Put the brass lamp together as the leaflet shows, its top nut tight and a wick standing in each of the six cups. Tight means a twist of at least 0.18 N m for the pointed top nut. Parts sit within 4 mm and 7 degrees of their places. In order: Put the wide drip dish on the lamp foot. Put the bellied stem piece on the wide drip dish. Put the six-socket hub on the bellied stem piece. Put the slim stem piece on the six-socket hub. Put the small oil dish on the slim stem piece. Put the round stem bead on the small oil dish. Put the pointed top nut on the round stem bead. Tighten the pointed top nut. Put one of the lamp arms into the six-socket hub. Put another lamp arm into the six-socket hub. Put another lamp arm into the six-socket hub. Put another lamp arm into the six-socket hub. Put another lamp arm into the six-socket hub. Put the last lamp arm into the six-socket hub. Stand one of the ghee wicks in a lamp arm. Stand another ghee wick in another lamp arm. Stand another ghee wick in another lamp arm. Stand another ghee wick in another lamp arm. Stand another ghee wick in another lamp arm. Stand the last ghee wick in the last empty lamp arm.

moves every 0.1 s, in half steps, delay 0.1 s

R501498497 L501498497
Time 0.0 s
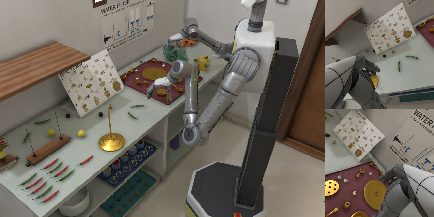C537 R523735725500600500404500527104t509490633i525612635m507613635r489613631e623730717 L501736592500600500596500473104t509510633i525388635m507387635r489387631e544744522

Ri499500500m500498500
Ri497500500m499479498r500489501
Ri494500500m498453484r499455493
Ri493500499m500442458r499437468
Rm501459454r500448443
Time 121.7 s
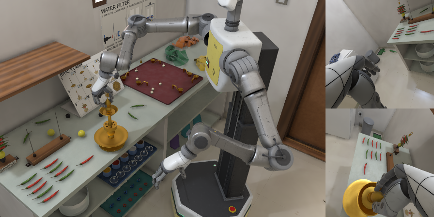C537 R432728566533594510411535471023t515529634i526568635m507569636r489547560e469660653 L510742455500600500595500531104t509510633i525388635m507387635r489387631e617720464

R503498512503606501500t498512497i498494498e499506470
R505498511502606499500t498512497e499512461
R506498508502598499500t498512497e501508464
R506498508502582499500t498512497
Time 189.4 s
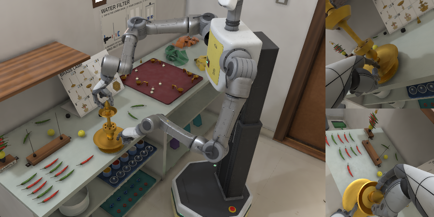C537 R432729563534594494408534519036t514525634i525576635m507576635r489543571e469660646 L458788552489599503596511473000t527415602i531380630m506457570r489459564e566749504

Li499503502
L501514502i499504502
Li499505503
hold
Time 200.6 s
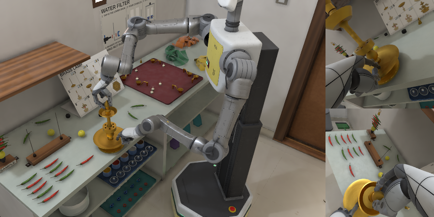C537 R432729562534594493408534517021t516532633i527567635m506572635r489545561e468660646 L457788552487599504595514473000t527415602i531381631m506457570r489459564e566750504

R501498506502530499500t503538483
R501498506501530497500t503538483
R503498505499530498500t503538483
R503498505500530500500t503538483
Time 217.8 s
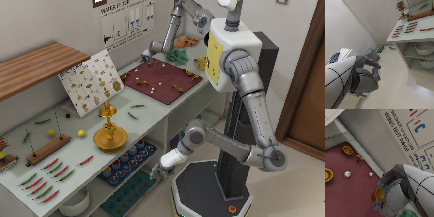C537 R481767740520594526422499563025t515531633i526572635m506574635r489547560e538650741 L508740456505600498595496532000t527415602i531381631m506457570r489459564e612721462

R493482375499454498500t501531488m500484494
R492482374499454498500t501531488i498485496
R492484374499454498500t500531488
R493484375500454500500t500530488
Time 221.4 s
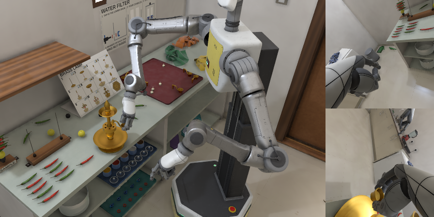C537 R453757556461592493519500402025t515531633i526572635m508574635r489547560e470666659 L508740455505600498595496532000t527415602i531381631m506457570r489459564e612721463

R500500504t500532487
R501500506t500532487
Rt500532487
Rt500532487
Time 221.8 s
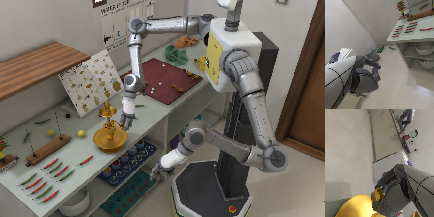C537 R453758556461592493519500402025t515531633i526572635m508574635r489547560e470666660 L508740455505600498595496532000t527415602i531381631m506457570r489459564e612721463

Rt500532487
Rt500532487
R501498502496500491500t500532487
R499500503491502480500t500532487
R497502503492502482500t500532487
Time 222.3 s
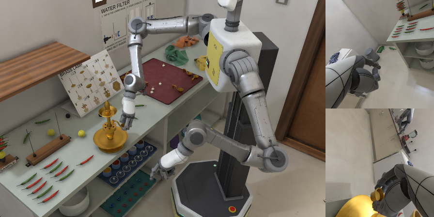C537 R453758556464593492519499402025t515531633i526572635m508574635r489547560e470666660 L508740455505600498595496532000t527415602i531381631m506457570r489459564e612721463

R499502503t500532487
Rt500532487
R503500501500500500500t500532487
R503504503t500532487
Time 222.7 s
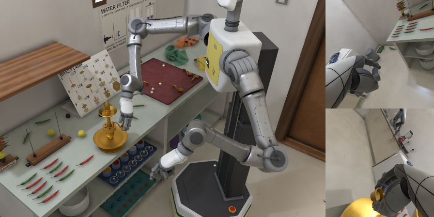C537 R453759556471595489518494402025t515531633i526572635m508574635r489547560e470666661 L508740456505600498595496532000t527415602i531381631m506457570r489459564e612721463

R502510504t500532487
R501508502t500532487
Rt500532487
Rt500532487
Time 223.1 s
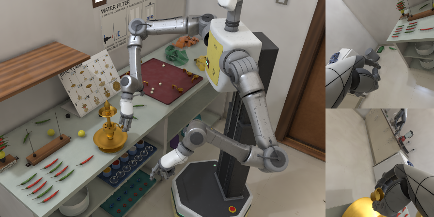C537 R453761556471595489518494402025t516531633i526572635m508574635r489547560e470668661 L508740455505600498595496532000t527415602i531381631m506457570r489459564e612721463

Rt500532487
R502498504t500532487
R502502504t500532487
R502510504t500532487
R501514502t500532487
R501512502t500532487
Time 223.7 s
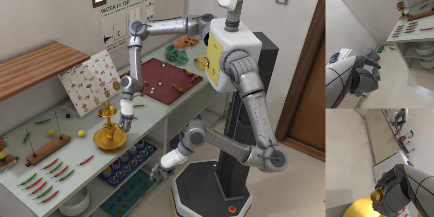C537 R453762556471595489518494402025t516532633i526572635m508574635r489547560e470670660 L508740455505600498595496532000t527415602i531381631m506457570r489459564e612721463

R502506504t500532487
R502502504t500532487
R502498504500500500500t500532487
R501498502t500532487
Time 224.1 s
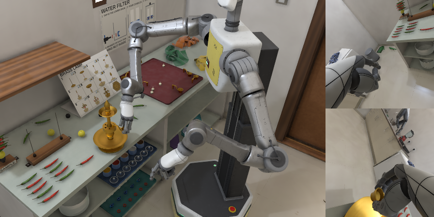C537 R453764556471595489518494402025t516532633i526572635m508574635r489547560e470671660 L508740455505600498595496532000t527415602i531381631m506457570r489459564e612721463

Rt500529489i497486496m499485494
Rt500513496i499494498m499493497
Rt500499500i501500500m500500501
Ri500501500m500501500
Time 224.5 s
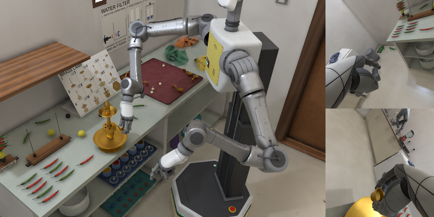C537 R453764556471595489519494402026t515531633i526572635m507574635r489547560e470671660 L508740455505600498595496532000t527415602i531381631m506457570r489459564e612721463

hold
Rt500500499i499501500m500500499
Rt500499500i500501500m500501500
Rt499494500i500505500m500505500r500499502
Rt498489501i500509500m500509500r500498505
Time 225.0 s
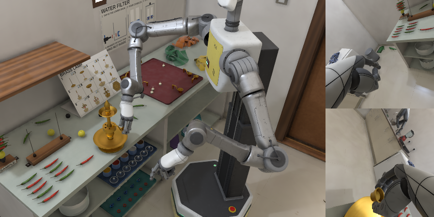C537 R453764556471595489518494402030t515529633i526575635m507576635r489547560e470671660 L508740455505600498595496532000t527415602i531381631m506457570r489459564e612721463

Rt498491501i499509500m500506500r500499506
Rt499496500i499503500m499502500r500499506
Ri499499500m499498500r500499505
Rt500501500r500498504
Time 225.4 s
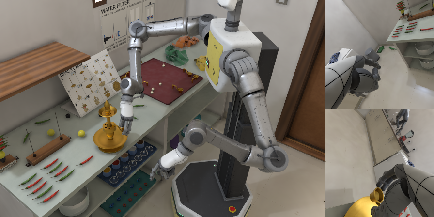C537 R453764556471595489518494402048t513519634i526584635m507584635r489545566e470671660 L508740455505600498595496532000t527415602i531381631m506457570r489459564e612721463

Rr500499503
hold
hold
R507478501t499497500i500503500m500503500
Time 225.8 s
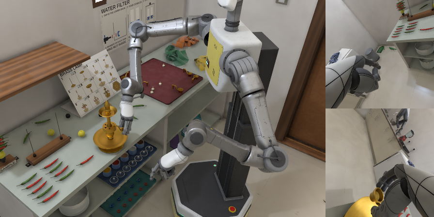C537 R453764556471595489518494402045t514520634i525582635m507582635r489544571e470671660 L508740455505600498595496532000t527415602i531381631m506457570r489459564e612721463

R515456500t499496500m500504500
R539444499500502500500i500503500
R557444509500508500500
R542458553502522499500
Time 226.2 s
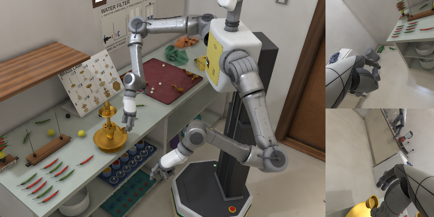C537 R459755556471595489517494402052t513517634i525585635m507585635r489544571e470666662 L508740455505600498595496532000t527415602i531381631m506457570r489459564e612721463

R518480602502534499500
R504492624500538500500e536518611
R501498627502540499500e541514604
R501500625502542499500e548512599
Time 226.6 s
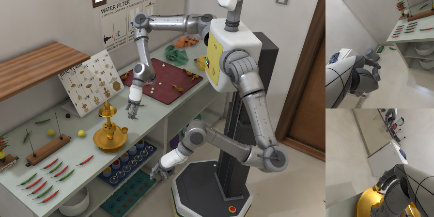C537 R462750578470595497492494400053t513516634i525585635m507586635r489544571e475667681 L508740456505600498595496532000t527415602i531381631m506457570r489459564e612721463

R501502625502542499500e554506598
R501504627502542499500e561506593
R501506627503540501500e564504587
R500508628503540501500e565496580
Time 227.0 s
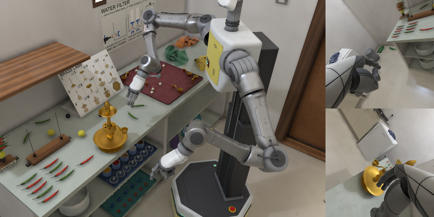C537 R462751605471595507461495408053t513516634i525585635m507586635r489544571e487669704 L508740455505600498595496532000t527415602i531381631m506457570r489459564e612721463

R499510626502542499500
R499512626504542498500
R499512626504540498500
R499514626502540499500e564476552
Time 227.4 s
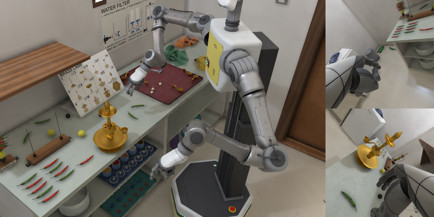C537 R462753637477596518432497427053t513516634i525585635m507586635r489544571e506667724 L508740456505600498595496532000t527415602i531381631m506457570r489459564e612721463

R499514626502542499500
R500516623502542499500
R500518623502540499500
R500518623502540499500e545476526
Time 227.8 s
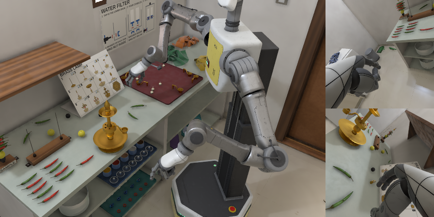C537 R461756661483596523414498448053t513516634i525585635m507586635r489544571e517663732 L508740456505600498595496532000t527415602i531381631m506457570r489459564e612721462

R500518623502540499500
R498520624502540499500
R497522623502540499500
R499524622502540499500
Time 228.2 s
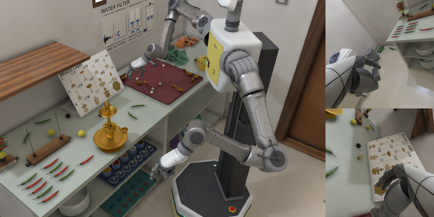C537 R461762692494596528402499481053t513516634i525585635m507586635r489544571e529657738 L508740456505600498595496532000t527415602i531381631m506457570r489459564e612721462

R494524620502538499500e517490508
R473526614502534499500e497500499
R449530605502528499500e482514495
R426530587500520500500e466530487
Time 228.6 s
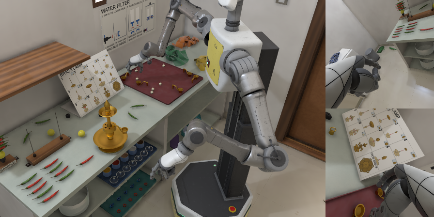C537 R457767715501596529400500504053t513516634i525585635m507586635r489544571e531656739 L508740456505600498595496532000t527415602i531381631m506457570r489459564e612721462

R410530572501514502500e453540480
R413536560501512502500
R428542549501508502500
R456542529503504501500
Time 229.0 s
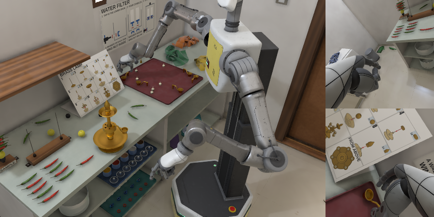C537 R437777732505596528401501517053t513516634i525585635m507586635r489544571e520667734 L508740456505600498595496532000t527415602i531381631m506457570r489459564e612722462

R484538508
R497522499
R501506497
hold
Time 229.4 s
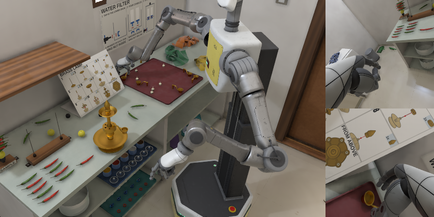C537 R434782734506596529401501517053t513516634i525585635m507586635r489544571e518672732 L508740456505600498595496532000t527415602i531381631m506457570r489459564e612722462

hold
hold
hold
R503498497
R502498495
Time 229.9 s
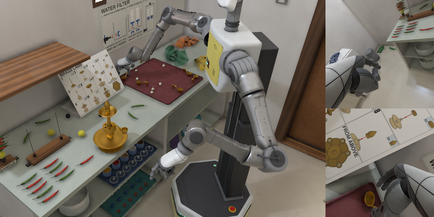C537 R434782733505596529401500517053t513516634i525585635m507586635r489544571e518672732 L508740456505600498595496532000t527415602i531381631m506457570r489459564e612722462

hold
hold
hold
R502516499t501504500i500497500m500497500
R502532499t501507500i500494500m500494500
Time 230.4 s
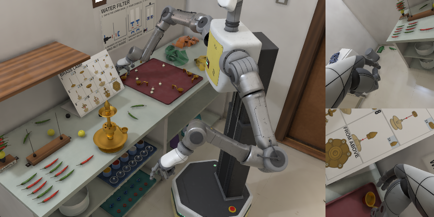C537 R434782733505596529401500517053t513516634i525585635m507586635r489544571e518672732 L508740456505600498595496532000t527415602i531381631m506457570r489459564e612722462

R503536501t502510500i500491500m500491500
R502530499t502511500i500490500m500490500
R502516499t501506500
R502504499t500508498i500497499m500496498r500500499
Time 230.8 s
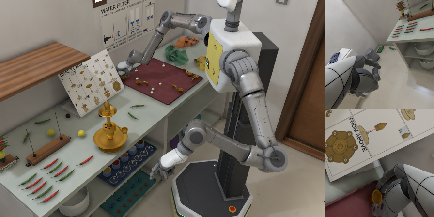C537 R434790733505596529401501517034t514526634i525576635m507577635r489544571e517678730 L508740456505600498595496532000t527415602i531381631m506457570r489459564e612722462

Rt502523493i499491498m500490496r500500497
Rt504537485i498484495m499483493
Rt504537484i498482494m499481492r500500497
Rt504537484i498479493m499478491r500500497
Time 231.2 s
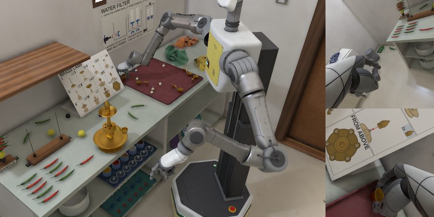C537 R434791733505596529401500517027t515531633i525573635m506575635r489544569e517679730 L508740456505600498595496532000t527415602i531381631m506457570r489459564e612722462

Rt503536484r500500497
Rt503536485r500500497
Rt503537484i496482494m500480492r500501497
Rt502531487m501481493r500501497
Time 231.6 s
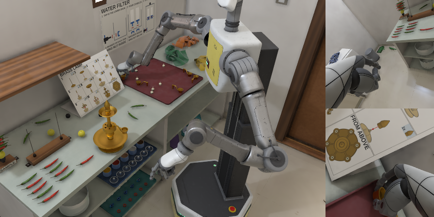C537 R434791733505596529401500517018t516535632i526568634m505571634r489544565e517679730 L508740456505600498595496532000t527415602i531381631m506457570r489459564e612722462

Rt501524491i497488497m501485495r500501497
Rt500518495i499490498m501489497r500501497
Rt499513496i499493498m500492497r500501499
Rt500505499i499498499m500497499r500500501
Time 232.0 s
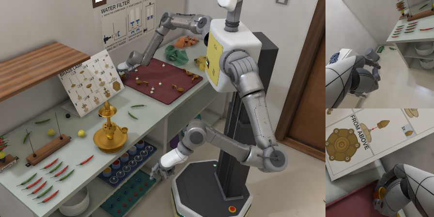C537 R434791733505596529401500517018t516535633i525569634m506570635r489545561e517679730 L508740456505600498595496532000t527415602i531381631m506457570r489459564e612722462

Rt500501499i499501499m500500499r500499502
Rt500500499m500500499
Ri500501500m500500499
Rt500500499m500501499
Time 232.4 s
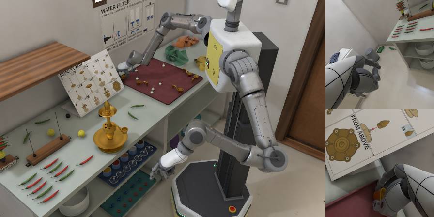C537 R434791733505596529401500517022t516533633i525570634m506571635r489545562e517679730 L508740456505600498595496532000t527415602i531381631m506457570r489459564e612722462

Rt500499500i500503501m500503500
Rt499492500i500508500m500507500r500500503
Rt498486501i500513500m500512500r500499505
Rt498485501i501510501m500511500r500499506
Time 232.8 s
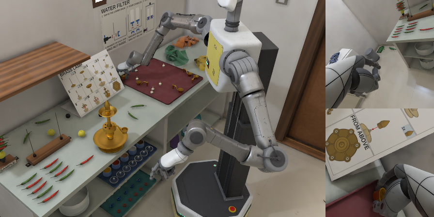C537 R434791733505596529401500517029t515530633i525574635m506575635r489544563e517679730 L508740456505600498595496532000t527415602i531381631m506457570r489459564e612722462

Rt499492501m500504501r500499505
Rt500499501i500500501m500499501r500500504
Rt500503500i500498500
hold
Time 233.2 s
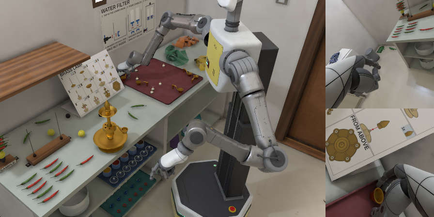C537 R434791733505596529401500517050t513517634i526584636m506583636r489543571e517679730 L508740456505600498595496532000t527415602i531381631m506457570r489459564e612722462

Rt500501500
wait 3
R499494498t500503500i500497500m500496500
R494492496t501506500i500493500m500493500
Rt501509500i500490500m500490500
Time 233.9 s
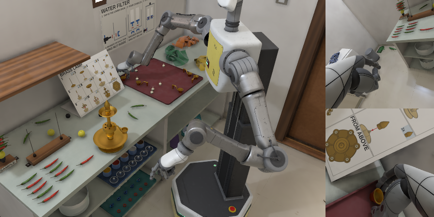C537 R433790733505596529401500517041t514522634i526579635m506579636r489544571e517679729 L508740456505600498595496532000t527415602i531381631m506457570r489459564e612722462

Rt501504500i500495500m500494500
Rt500498500i500495500m500495500
Rt501514497i499494498m500493497r500500499
Rt503531490i498487496m500486494r500500497
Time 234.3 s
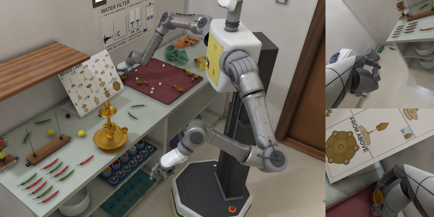C537 R433790733505596529401500517033t514524634i526572635m506573636r489544571e516679729 L508740456505600498595496532000t527415602i531381631m506457570r489459564e612722462

Rt505543482i497482493m499482491
R502496499t504537485i498484494m499483492r500500497
Rt502529490i498485496m500484494r500500497
Rt502527491i499486496m501485494r500500497
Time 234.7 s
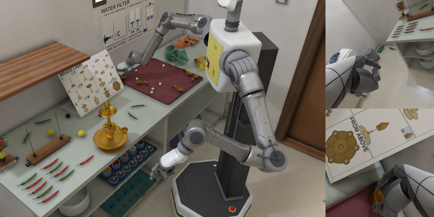C537 R433790733505596529401500517027t515529633i525571634m506573635r489544567e516679729 L508740456505600498595496532000t527415602i531381631m506457570r489459564e612722462

Rt502525492i498487497m500485495r500500497
Rt501522493i498489497m500487495r500501497
Rt501519495i498491498m500489496r500501497
Rt500516496i499492498m500490496r500501497
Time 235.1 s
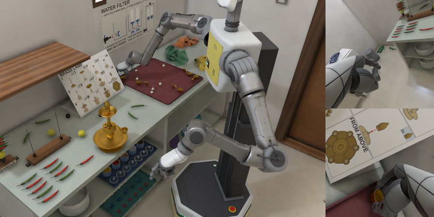C537 R433790733505596529401500517028t515528633i526571635m507573635r489544563e517679729 L508740456505600498595496532000t527415602i531381631m506457570r489459564e612722462

Rt500515497m499491497r500501498
R502496499t500515496i499494498
Rt501518495i499493498m500490496r500502499
Rt501519495i499492498
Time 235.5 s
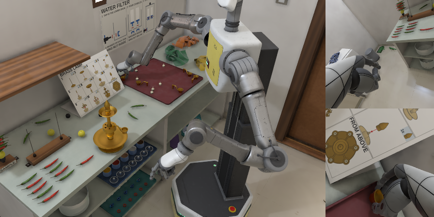C537 R433790733505596529401500517029t515527634i526571635m506573635r489545561e517679729 L508740456505600498595496532000t527415602i531381631m506457570r489459564e612722462

Rt501522494i499491498m500489496
R504484498t501524493i498490497m499488495
R504460498t501523493e501466506
R514442491t501522493e509450514
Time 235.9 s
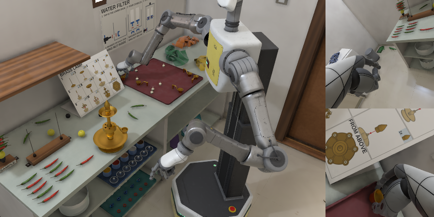C537 R433788733505596529401500517028t515528634i526571635m506573635r489547560e517678730 L508740456505600498595496532000t527415602i531381631m506457570r489459564e612722462

R535432475t501524492m500488495e521440521
R562440458500498500500t501528491i498487497m500486495e531446525
R583458442t502532488i498485495m500483493e537454523
R594472426500498500500t502534487i498484495m500482493
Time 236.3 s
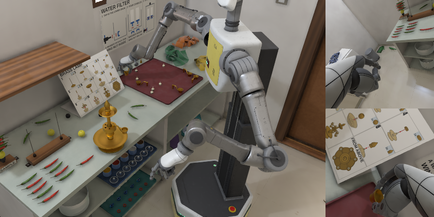C537 R443775726504596529401499516027t515528634i525571635m506573635r489547560e522666734 L508740456505600498595496532000t527415602i531381631m506457570r489459564e612721462

R589476417499496498500t502532488i498485495m500483493
R571478406501494497500t501530490i498486496m500484494
R547478392501492497500t501527491i498488496m500486494
R528480379501492497500t500523493i498490497m500488495e466524483
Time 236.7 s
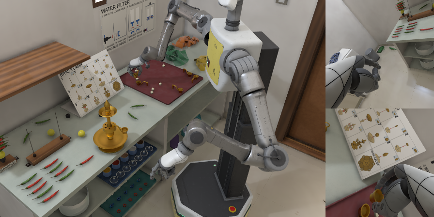C537 R460770707503595530401499512027t515528634i526571635m507573635r489547560e528661737 L508740456505600498595496532000t527415602i531381631m506457570r489459564e612721463

R516480378502492499500t500519495i499492498m500489497e451530474
R514480377502490499500t499517495i499493498m500491497e443534467
R514480377502490499500t499516496
R516482376502490499500t499515496i499494498
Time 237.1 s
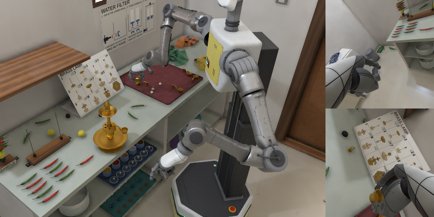C537 R463765680501595531400499506028t515528634i526571635m507573636r489547560e519667733 L508740456505600498595496532000t527415602i531381631m506457570r489459564e612721462

R514482377502492499500t500521494i498491498m499488496e433552445
R512480378502492499500t500526492i498489497m499487495e428548434
R513482380502490499500t501528491i498488497m499485494e430548424
R513482380502490499500t501528491i498488496e431546417
